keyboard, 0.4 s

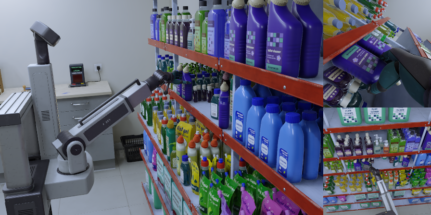R 136 387 1936, 94 22 26, -27 3 96, 83, tips 15 3 123, 22 101 120, 5 100 123, -12 104 120, -28 99 100. Base. Camera 832, -1 27 96, 100 4 0

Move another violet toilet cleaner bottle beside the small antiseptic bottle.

> f2 x13 thumb 2 -35 5 index 2 17 -3 middle 1 12 0 ring 0 5 -1
